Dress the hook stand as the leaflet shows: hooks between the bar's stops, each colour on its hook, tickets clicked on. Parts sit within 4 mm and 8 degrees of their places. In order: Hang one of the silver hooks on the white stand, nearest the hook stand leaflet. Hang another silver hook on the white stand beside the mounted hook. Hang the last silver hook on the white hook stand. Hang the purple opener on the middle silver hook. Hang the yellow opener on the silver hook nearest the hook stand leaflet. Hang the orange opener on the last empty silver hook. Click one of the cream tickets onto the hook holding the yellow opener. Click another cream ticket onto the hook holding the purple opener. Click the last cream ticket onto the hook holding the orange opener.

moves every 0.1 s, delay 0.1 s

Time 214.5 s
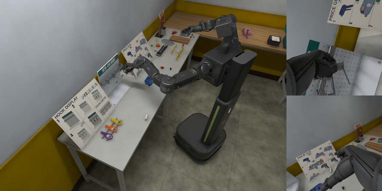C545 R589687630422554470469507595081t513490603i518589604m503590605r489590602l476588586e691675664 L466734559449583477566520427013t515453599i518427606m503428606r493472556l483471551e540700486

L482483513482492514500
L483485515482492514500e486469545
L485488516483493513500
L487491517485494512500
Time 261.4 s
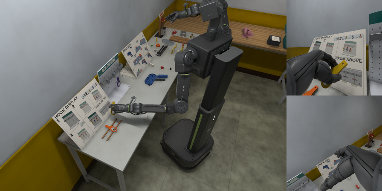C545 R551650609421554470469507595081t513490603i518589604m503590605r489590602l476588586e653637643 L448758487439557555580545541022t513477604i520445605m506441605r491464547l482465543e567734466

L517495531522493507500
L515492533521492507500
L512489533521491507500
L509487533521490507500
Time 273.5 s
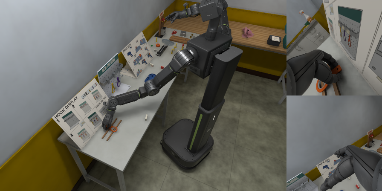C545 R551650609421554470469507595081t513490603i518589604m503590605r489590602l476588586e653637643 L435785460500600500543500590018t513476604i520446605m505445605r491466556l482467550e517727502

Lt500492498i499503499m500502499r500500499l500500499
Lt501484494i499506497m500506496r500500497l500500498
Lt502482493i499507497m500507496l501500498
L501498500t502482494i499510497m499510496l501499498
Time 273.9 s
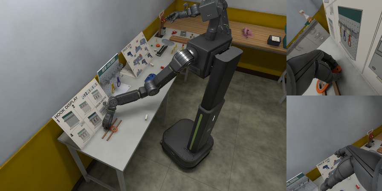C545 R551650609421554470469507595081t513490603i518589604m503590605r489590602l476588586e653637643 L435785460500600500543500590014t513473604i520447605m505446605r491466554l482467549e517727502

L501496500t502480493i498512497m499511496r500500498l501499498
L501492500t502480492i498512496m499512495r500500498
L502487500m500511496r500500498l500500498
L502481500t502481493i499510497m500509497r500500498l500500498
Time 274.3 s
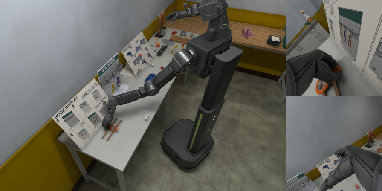C545 R551650609421554470469507595081t513490603i518589604m503590605r489590602l476588586e653637643 L435783460500600500543500590013t513473604i520448605m505447605r492466551l482466547e517727503

L501476500t501482493i499509497r500500498
L501475500t501483494i499508497r500499498l500500498
L501478500t501486495i499507498m500508497r500499498e498498508
L501484500t501487496m500507497l500499498e497498508
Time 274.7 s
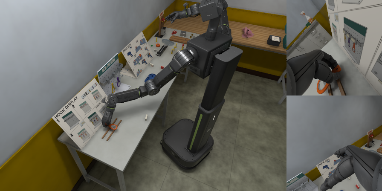C545 R551650609421554470469507595081t513490603i518589604m503590605r489590602l476588586e653637643 L435776460500600500543500590014t513473604i520448605m505447605r492466549l482466544e518727504

Lt501488496i499506498r500499498
Lt501489496
Lm500506497r500499499
Lt501487496
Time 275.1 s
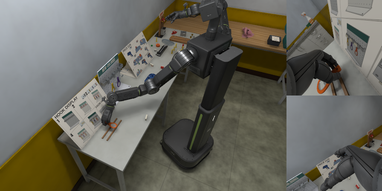C545 R551650609421554470469507595081t513490603i518589604m503590605r489590602l476588586e653637643 L435773460500600500543500591014t513474604i520448605m505447605r492464547l482465543e517727506

Lt501483495i499507498m499508497
L502498500t502479492i498509497m499510496
L505493499
L510487497500500502500t502481493e506504510
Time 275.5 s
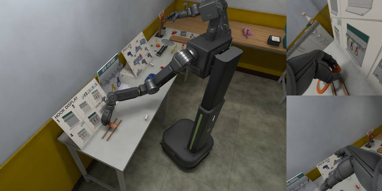C545 R551650609421554470469507595081t513490603i518589604m503590605r489590602l476588586e653637643 L435773460500600500543500590013t513473604i520448605m505447605r492464547l482465543e517727506

L517476494501500504500e510506518
L524466492503500506500t501482494e511505526
L531456491504500507500t501483494i499509497m500509496e510503531
L536450490504500508500t501484495i499508498m500508497e506498535
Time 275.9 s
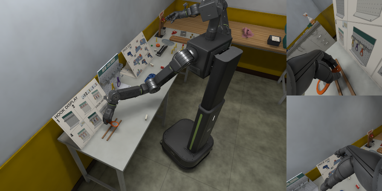C545 R551650609421554470469507595081t513490603i518589604m503590605r489590602l476588586e653637643 L440765458495600502543500590014t513473604i519448605m505447605r492464547l482465543e521729513

L538446490504500509500t501485495e504497531
L538443492505500511500t501486495i499507498m500507497e501495526
L535442496506500513500t500487496i500506498e495488527
L530440501507500514500t500488496m500506497e487478531
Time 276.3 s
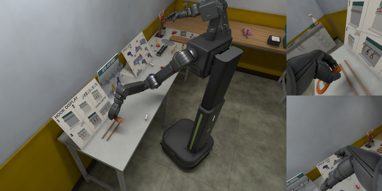C545 R551650609421554470469507595081t513490603i518589604m503590605r489590602l476588586e653637643 L451747456483598507543501590014t513473604i519448605m505447605r492464547l482465543e521727523

L522442507508500516500e482471532
L513444513508499518500t501488497i499505499m499506498e483471529
L500448520509499519500t501487496e485471526
L488453526509500519500t501486495i499506498m499508497e488473524
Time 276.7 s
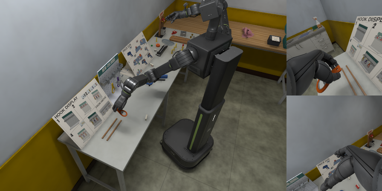C545 R551650609421554470469507595081t513490603i518589604m503590605r489590602l476588586e653637643 L457727459464592515542502591014t512474604i520448605m505446605r492464547l482465543e516718533

L475458530509500518500t501487496m500508497e490475523
L467464532508500517500t501489497i499506498m500507497e493477521
L463470531507500515500e495480518
L464476528506501513500
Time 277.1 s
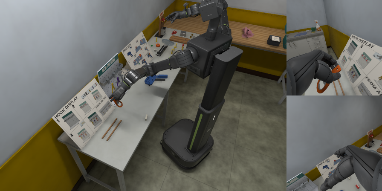C545 R551650609421554470469507595081t513490603i518589604m503590605r489590602l476588586e653637643 L448713469446581523542502591014t512474604i520448605m505447605r492464547l482465543e513710540

L470483522505501510500e500494506
L478488515503500507500
L488493508502500504500
hold
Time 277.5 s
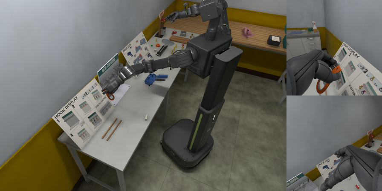C545 R551650609421554470469507595081t513490603i518589604m503590605r489590602l476588586e653637643 L437708476438573527542502591014t512474604i520448605m505447605r492464547l482465543e512708542

hold
hold
hold
Li499505499m500506498 B501498500
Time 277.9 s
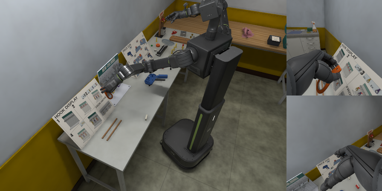C545 R551650609421554470469507595081t513490603i518589604m503590605r489590602l476588586e653637643 L437707477437572528542502591014t512474604i520448605m505447605r492464547l482465543e512708542

B505490500
B510479500
Lt502489497 B514469500
Lt502490497i499504499m500506498 B518460499
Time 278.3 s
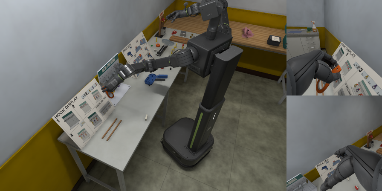C545 R554650616422555471469507595081t513490603i518589604m503590605r489590602l476588586e657637651 L440708484437572528542501591014t513474604i520448606m505446605r492464547l482465543e516708550

Lt501491498m500505498 B523452499
Lt500492497 B526446500
Lt500492498i499504499 B527442500
Li500503499m499504499r500500501 B527441500
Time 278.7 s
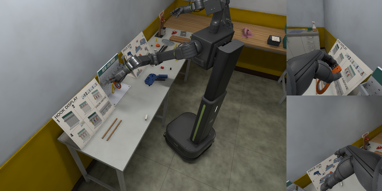C545 R565650640421554470470508595081t513490603i518589604m503590605r489590602l476588586e668637673 L451707508437572528542502591015t513474604i520447606m506447605r492464547l482465543e527708573

Lt501491497i500504498m499505498l500500501 B527442499
Lt501490497 B526445499
Li499504499r500500499 B524449499
Lt501487496i499506499m500507497 B521455500
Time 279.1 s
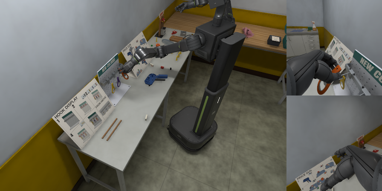C545 R577650665421554471470508595081t513490603i518589604m503590605r489590602l476588586e679637697 L463707533437572528543502590015t513474604i520447605m505447605r492464548l481465543e538708597

Lt501482494i498508498m500509496l500500499 B517464500
B512474500
Lt501484495m500508497 B507484500
Lt500486495
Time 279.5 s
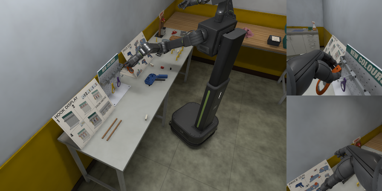C545 R583650677421554470470508595081t513490603i518589604m503590605r489590602l476588586e685637709 L469707546437572528543502590014t514473604i519447606m505447605r492464547l481465543e544708609

Lt500487496i499507498m500507497
Lt500488496i500506498
Lm500506497
Lt500489497
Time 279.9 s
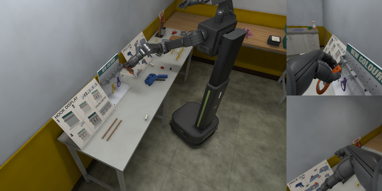C545 R582650676421554471470507595081t513490603i518589604m503590605r489590602l476588586e685637709 L468707544437572528543502590014t513474604i520448605m506447605r492464547l481465543e544708609

Li499505499m499506498
Lt501487496
hold
Lt501489496
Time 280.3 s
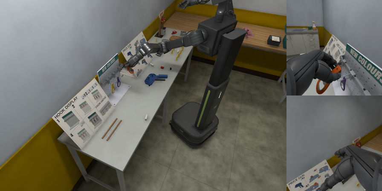C545 R583650677421554471470507595081t513490603i518589604m503590605r489590602l476588586e685637709 L468707545437572528543502590014t513474604i520447606m505447605r492464547l481465543e544708609

Lt500490497i499505498
Lt500491497
Lt500490497
Lt501487496i499506498
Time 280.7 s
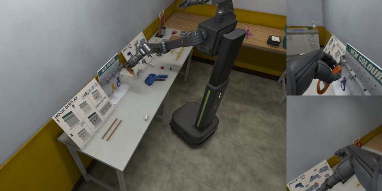C545 R583650676421554471470507595081t513490603i518589604m503590605r489590602l476588586e685637709 L468707545437572528543502590014t513474604i520448605m505447605r492464547l481465543e544708609

L501500499500499500500t501485495m500508497
L500502499500497500500t501484495i499507498
L499506500499494499500
L498511501499490499500
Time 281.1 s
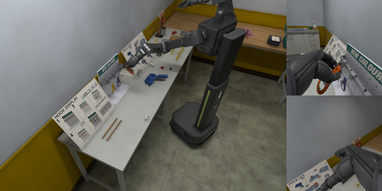C545 R583650676421554471470507595081t513490603i518589604m503590605r489590602l476588586e685637709 L468708544436573526540502592014t513473604i520448605m505447605r492464547l481465543e545708610

L497515502498486499500
L497518503496483500500t501487496i499506498
L498517504494481502500
L500514506492481506500t501488496m500507497
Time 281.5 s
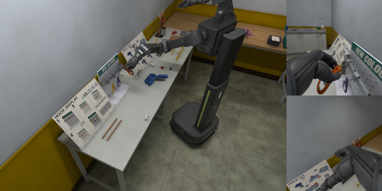C545 R583650676421554471470507595081t513490603i518589604m503590605r489590602l476588586e685637709 L466714545433574512523505597014t513474604i520448605m505447605r492464547l481465543e549709614

L502510508492482509500i499505499e525509516
L506506508493484513500e528517511
L510503506494487516500e531523505
L515503503496489519500e533528499
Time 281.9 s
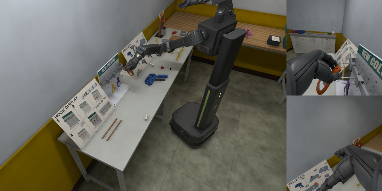C545 R583650677421554471470507595081t513490603i518589604m503590605r489590602l476588586e685637709 L467716547424565492502515599014t513474604i520447606m505447605r492464547l481465543e558714618

L517504500498492521500t500489497m500506497e535530494
L518508496500494522500e535531489
L517514493501496523500e534531484
L513521491503499523500e532530480
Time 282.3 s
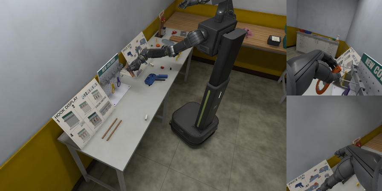C545 R583650676421554471470507595081t513490603i518589604m503590605r489590602l476588586e685637709 L472718546412544484490516598014t513474604i520448606m505447605r492464547l481465543e569724615

L509530490504502522500e531530475
L504537490505506521500e528529469
L500543491505509520500e524526466
L496545493506512518500e519522465
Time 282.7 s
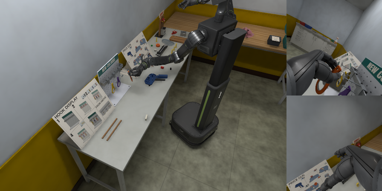C545 R583650677421554471470507595081t513490603i518589604m503590605r489590602l476588586e685637709 L474729543403521490492509599014t513474604i520448606m505447605r492464547l481465543e579734606

L493543497506515516500e512517467
L491536502505518512500e510515467
L491525508504520509500e511515463
L493513517502521506500e519517449
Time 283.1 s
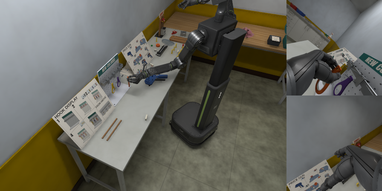C545 R583650676421554471470507595081t513490603i518589604m503590605r489590602l476588586e685637709 L471741544401505509510504599014t513474604i520448606m505447605r492464547l481465543e583740595

L495504526501521504500e525517436
L499499533501521501500e526513430
L502498535500519499500e521507436
L503497530500515498500e514503451
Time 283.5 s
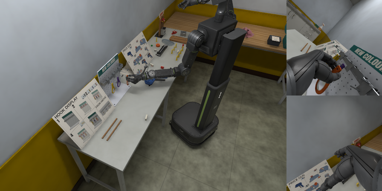C545 R583650676421554471470507595081t513490603i518589604m503590605r489590602l476588586e685637709 L469742554405502532532503595014t513474604i520448606m505447605r492464547l481465543e591744575

L503498523500510498500
L502498514500506498500
hold
hold
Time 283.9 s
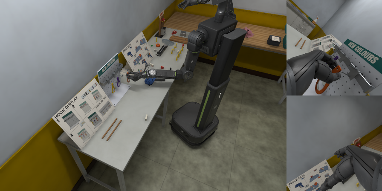C545 R583650677421554471470508595081t513490603i518589604m503590605r489590602l476588586e685637709 L470742561408504540540502592014t513474604i520448606m505447605r492464547l481465543e593745567

L501499500
hold
hold
L500499500500500501500
L500500500500500503500
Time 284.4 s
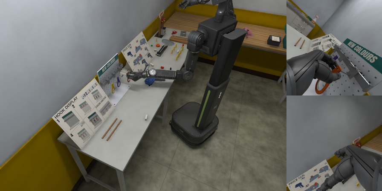C545 R583650676421554471470507595081t513490603i518589604m503590605r489590602l476588586e685637709 L470741561409504541541503591014t513474604i520448606m505447605r492464547l481465543e593745566

L498499500501500505500
L497500501501501506500
L496501502502501505500
L496501503501500504500
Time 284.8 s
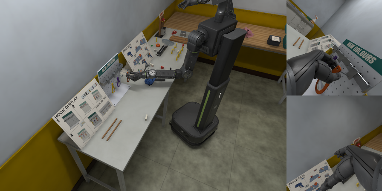C545 R583650676421554471470507595081t513490603i518589604m503590605r489590602l476588586e685637709 L469741561409499541541504591014t513474604i520448606m505447605r492464547l481465543e591744576

L496501503501500503500
L495500503
L494500503
L494499503
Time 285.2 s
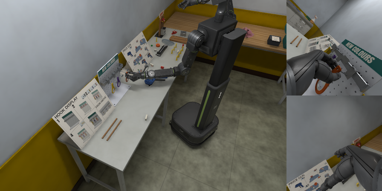C545 R583650677421554471470507595081t513490603i518589604m503590605r489590602l476588586e685637709 L467742562409496541541505591014t513474604i520448606m505447605r492464547l481465543e588743583

L492499504
L491500504
L489500505
L489500506
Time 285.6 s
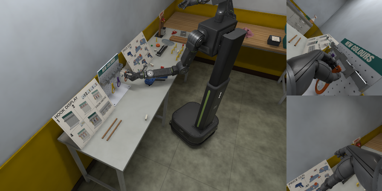C545 R583650676421554471470507595081t513490603i518589604m503590605r489590602l476588586e685637709 L464742564409496541541505591014t513474604i520448606m505447605r492464547l481465543e584742586

L490500506
L492499504
L495499502500500499500
hold
